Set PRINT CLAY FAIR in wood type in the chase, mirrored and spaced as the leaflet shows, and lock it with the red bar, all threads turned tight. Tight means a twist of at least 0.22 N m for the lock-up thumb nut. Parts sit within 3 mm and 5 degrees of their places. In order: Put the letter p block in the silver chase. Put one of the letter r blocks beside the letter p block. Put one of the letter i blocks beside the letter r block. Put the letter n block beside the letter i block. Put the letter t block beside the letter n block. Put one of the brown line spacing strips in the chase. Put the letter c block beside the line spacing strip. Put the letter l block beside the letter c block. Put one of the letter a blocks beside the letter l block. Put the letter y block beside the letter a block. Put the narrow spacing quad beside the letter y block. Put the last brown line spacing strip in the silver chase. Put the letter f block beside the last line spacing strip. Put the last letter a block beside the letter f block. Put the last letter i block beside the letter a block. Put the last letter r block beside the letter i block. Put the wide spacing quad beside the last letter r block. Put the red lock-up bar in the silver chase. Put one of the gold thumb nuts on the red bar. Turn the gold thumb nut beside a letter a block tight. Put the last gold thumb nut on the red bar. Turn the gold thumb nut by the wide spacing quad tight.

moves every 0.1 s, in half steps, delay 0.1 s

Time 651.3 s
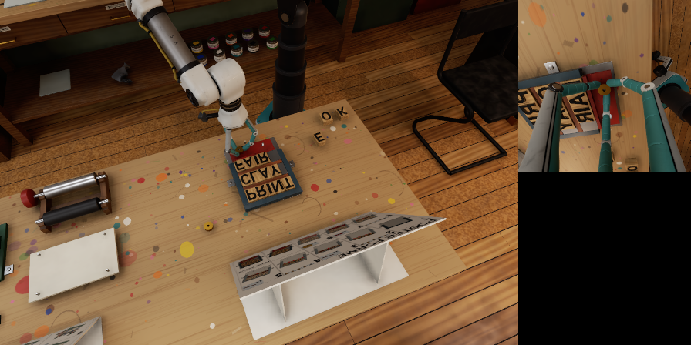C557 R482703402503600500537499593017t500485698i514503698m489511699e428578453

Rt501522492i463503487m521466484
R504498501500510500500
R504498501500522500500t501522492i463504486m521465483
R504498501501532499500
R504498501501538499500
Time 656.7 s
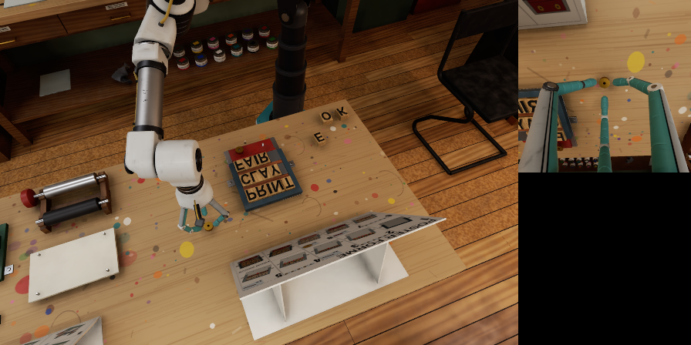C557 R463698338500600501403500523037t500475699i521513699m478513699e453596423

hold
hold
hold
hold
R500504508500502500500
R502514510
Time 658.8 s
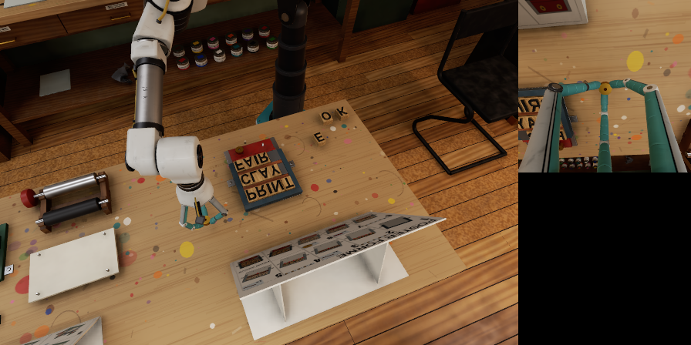C557 R463696338500600500403500523018t500485697i514509698m487507698e451595425

Ri470481485m530485486
hold
hold
Rt500521492i469481485m529485486
hold
R502496507
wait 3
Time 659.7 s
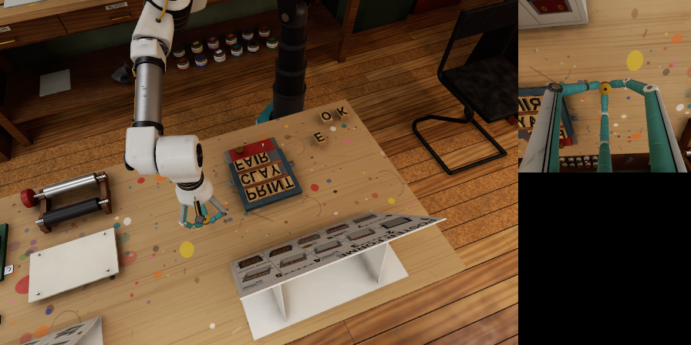C557 R463696339500600500403500523018t500485697i515508698m487507698e451595425

R505494513500494500500t500521493m530486487
R511492524500482500500
R523492549500458500500e472496521
R536494575500432500500e456492538
R552496605501404499500t500520493i470483486m529486487e443492551
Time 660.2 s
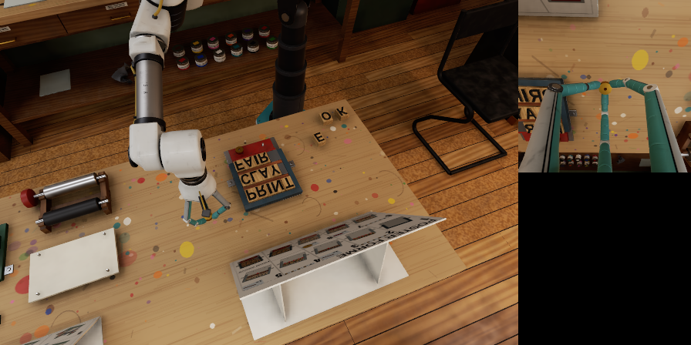C557 R466695344499600500400499505018t500485698i515508698m488508698e446593429

R564496624501384499500m528487487
R570496635501372499500i471483487
R573496638501368499500t500519494m527487488
R573496638501368499500e462490546
R573496638503368500500e466490545
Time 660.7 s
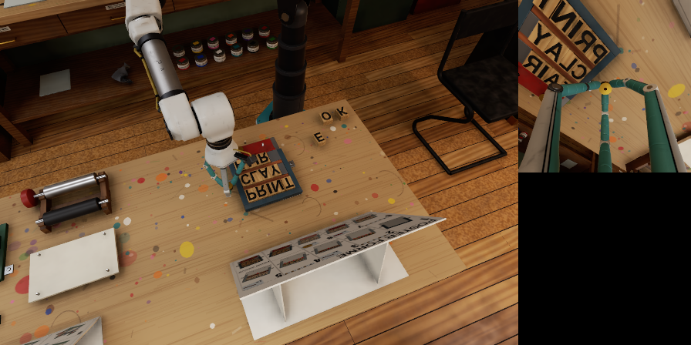C557 R480695370500600499432499427018t500485698i515508699m488508698e435589441

R573496638503368500500e473490538
R572498640503366500500t500517494i472485487m525488489e480490530
R572500637503368500500t500516494i473485488m524489490e485492522
R570506633503372500500t500516495i474486489e490494513
R561512616503388500500m523489490e497496503
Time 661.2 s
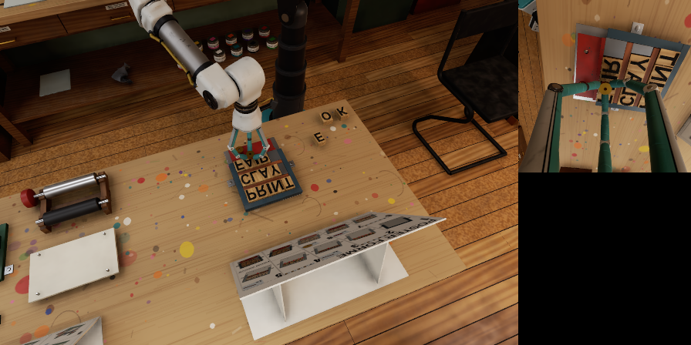C557 R494696397499600499518499402018t500485698i515508699m488508698e430587448

R551518595501410499500
R533516561501440499500
R519514535501468499500
R507506515503486500500
Rt501515495i475486489m522490491
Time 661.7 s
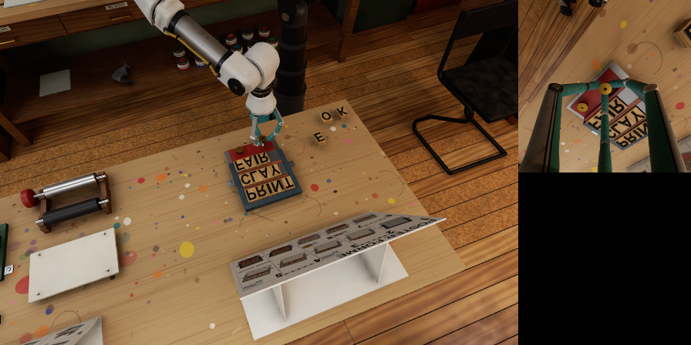C557 R501699410500600500558500419018t500485698i515508699m488508698e430586447

Rt501515495
Rt501515495i475487489
Rt501515495i474486489
Rt501515495i473486488
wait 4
R501498501
hold
hold
R501498499499500499500
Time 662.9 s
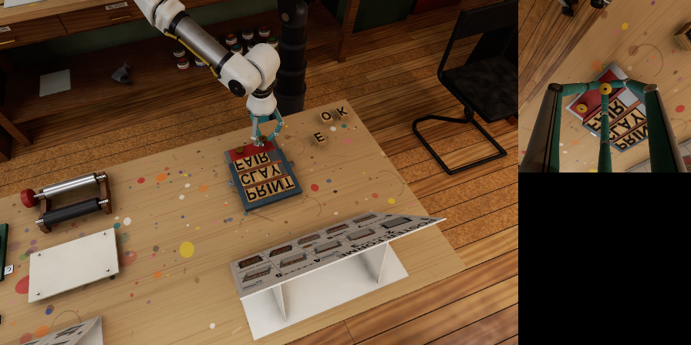C557 R501699410500600500558500419018t500485698i515508698m488508698e430586447

R501498499497500497500
R500498497
R499500499497500497500
R500504500497500497500
R500508500
R501510501
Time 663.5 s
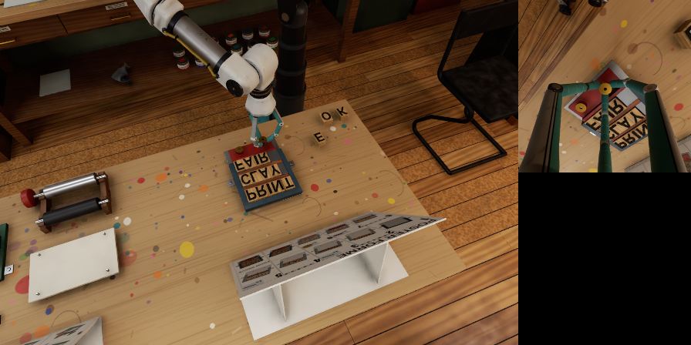C557 R501700409502600499558498419018t500485698i515508698m488508698e430586448

R501510501
R501508501
hold
hold
hold
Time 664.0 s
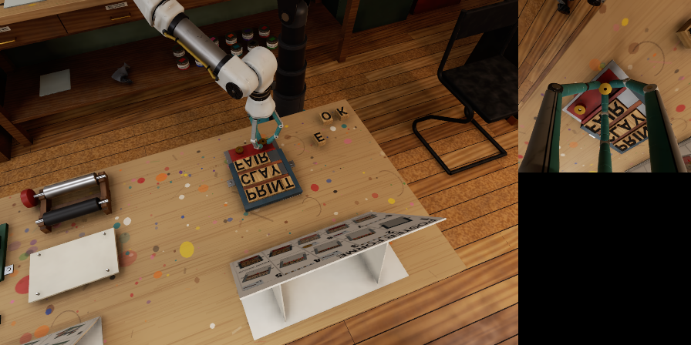C557 R501702409502600498558497419018t500485698i515508698m488508698e430586447

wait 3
R501500501500506500500t501515495
R501502501500518500500t501514495i474487488
R503504500500554500500t501514496m521490492e499510499
R503502500501592499500
R503500500501626499500e501514499
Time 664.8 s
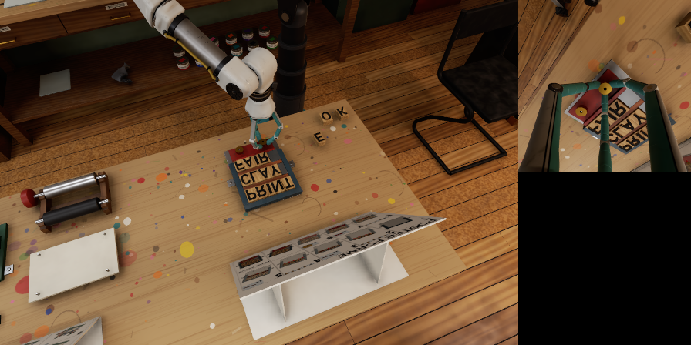C557 R501702409502600498544498410019t500484698i515508698m488508698e430587447

R503500500504646498500
R503500500504654498500e500516500
R501500499503658497500
R501500499501660499500e499518501
R501500499501660499500
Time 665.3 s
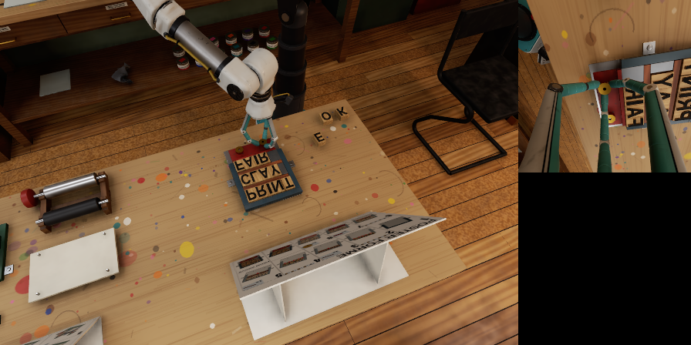C557 R501702409502600499447500415019t500483699i514507698m487507698e430589448

R503500497501660499500e500516500
R501500499503658497500t501515495i474487489m521492492
R500500497503658497500e499514504
R500500497503660497500e499514504
R500500497503660500500e497518503
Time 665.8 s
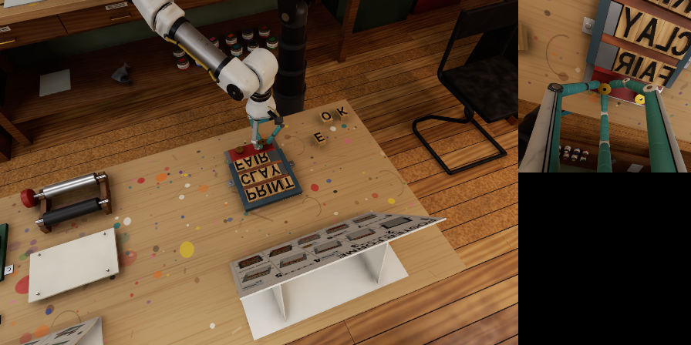C557 R501702409502600500402502520019t500484698i513508698m486507699e429591449

R500500497503660500500
R500500497503660500500t501515495i476486489m523491491e499516501
R499500499503658500500
R499500499501658499500t501514496i477486490m523491491e496518507
R499500499501658499500
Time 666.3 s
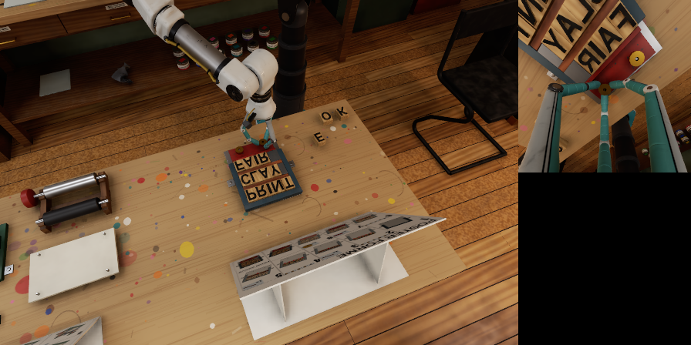C557 R501702409502600500464501593019t500485698i513509698m486508699e429594449

R500500500501660499500e497520506
R499500501504660498500
R499500501504660498500e494518506
R500500500504660498500
R500500500504660498500e497520509
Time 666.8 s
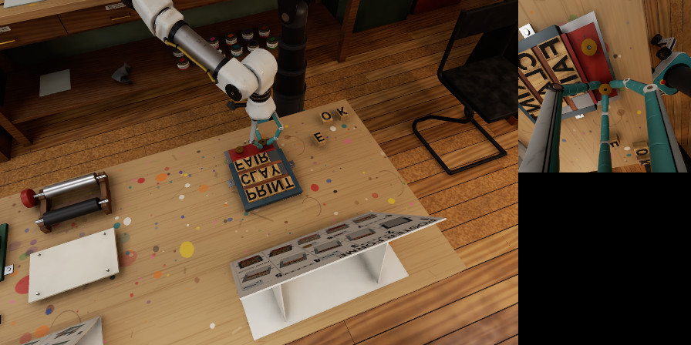C557 R501702409503600499567499574019t500485698i514509698m487509699e428597451

R501500501504656498500
R501500501501646499500e495520509
R501500501501628499500
R501500501501590499500
R501500501501550499500t501510497i480491493m515492494
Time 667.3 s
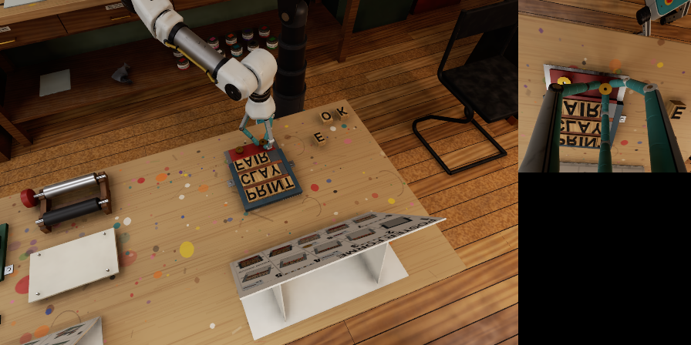C557 R501703409503600498597497476019t500485698i516508698m488509698e427600452

R501498501t500503499i493497498m505497498
R501496501500502500500t500499500i500501500m499500500
R501494501500478500500t500499500i501501500m499501500e501506501
R503492503499448501500t500499500i501501500m498501500
R503492503499408501500t500498500i501501500m498501500e501492496
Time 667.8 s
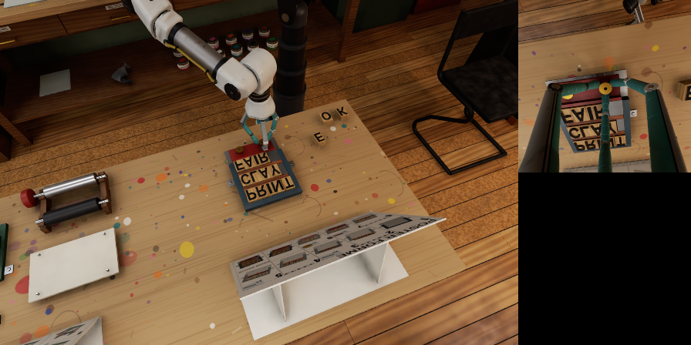C557 R501702408503600499596497473023t500483698i518509699m487510699e427600453

R503496503496376502500t500497500i502501500m498501500e504486493
R501496501496356502500e503486494
R501496501496346502500m497501500
R501498501497344503500t500498500m496501500e504488490
R501498501497342503500t500498501i500501501m496501501
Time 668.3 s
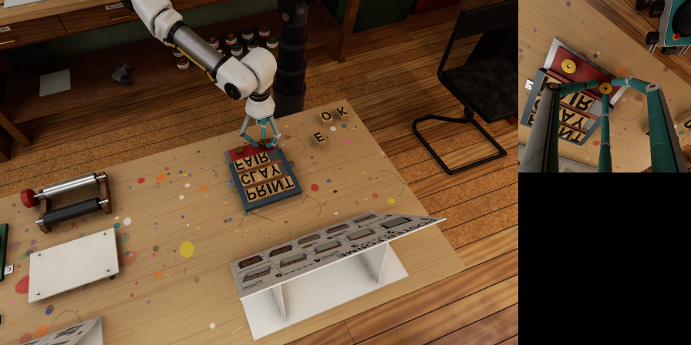C557 R501702408503600499581498558029t500479699i520510699m483511699e427597451

R501498501496342502500t500498501e504492493
R501498501496342502500i500501500
R500498503496342502500t500499500e506488494
R500498503496342502500
R503498503496342502500e503492494
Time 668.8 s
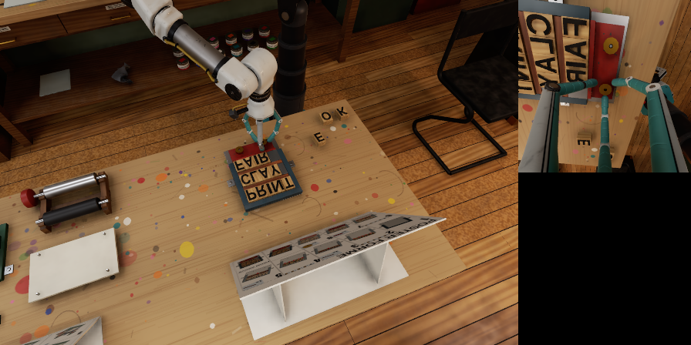C557 R501702408502600499473501596033t500477699i520511699m480512700e428594450

R501496501496342502500
R501496501496342502500e508492491
R500500503497342503500
R503498503497342503500e503494494
R503496503496342502500
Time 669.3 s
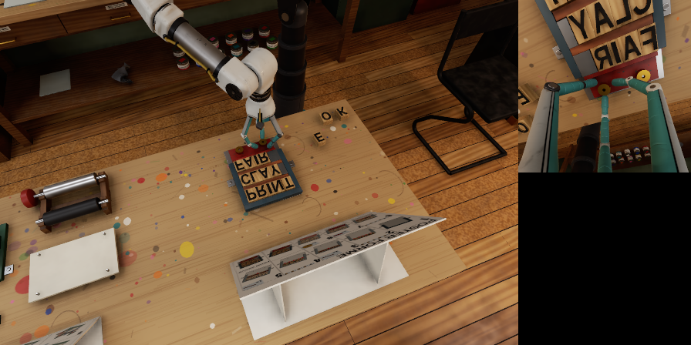C557 R501702408502600499404502530034t500477699i520511699m480512700e429591449

R503496503496342502500e504496496
R500500503496342502500
R501498501497342503500e504498496
R500496503497344503500
R501496501497344503500e500492497
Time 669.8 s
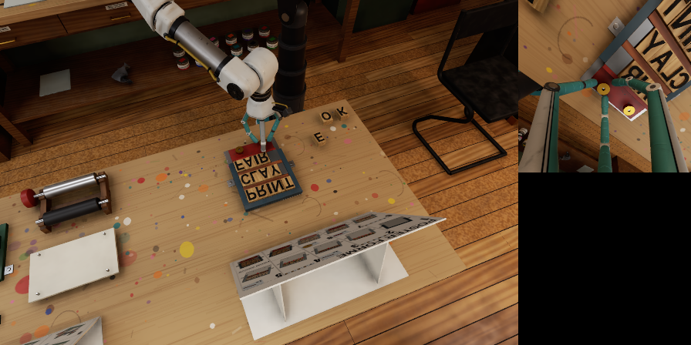C557 R501702408502600499431500428034t500477699i520511699m480512700e430589448

R500498503499342501500
R501498501497342500500e501492499
R501498501497346500500
R500500503496366502500e501494499
R500502503497392503500t500502500i498499500m502498500
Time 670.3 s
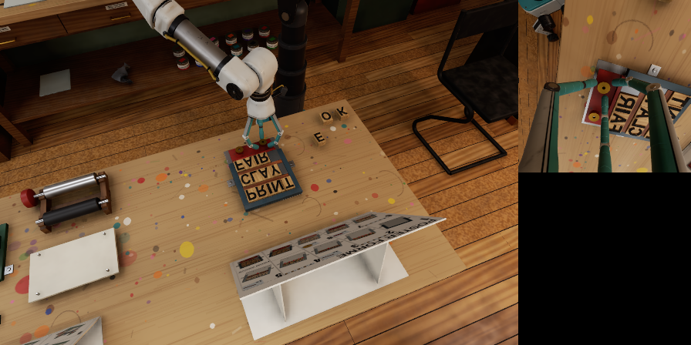C557 R501702408502600498532498405034t500477699i520511699m480512700e430587447

R501504501499430501500t500505500i496498500m504497500
R501504501m504497500
Rt500505500i496498500m504497500
Rt500501500i499499500m501499500
Rt500507498i491494497m509495497
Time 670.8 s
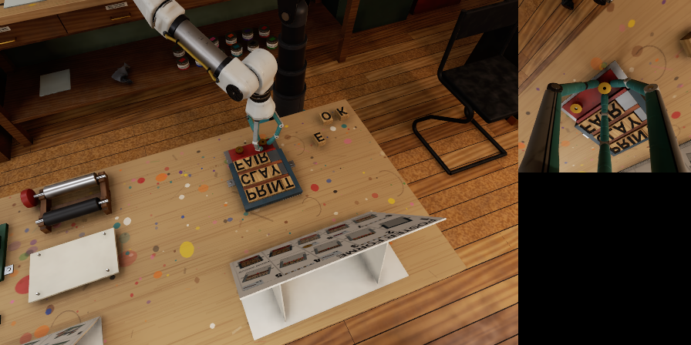C557 R501703408502600499566497425023t500482700i516510699m485508699e431587447

Rt500513495i484490493m516491493
Rt500508497i491494496m508495496
Rt500509497i489493496m509495496
R501498501500514500500t500512496i485491494m513493495
R501498501500536500500e499508501
R500498503500572500500
R502498504501608499500m512492495e494510506
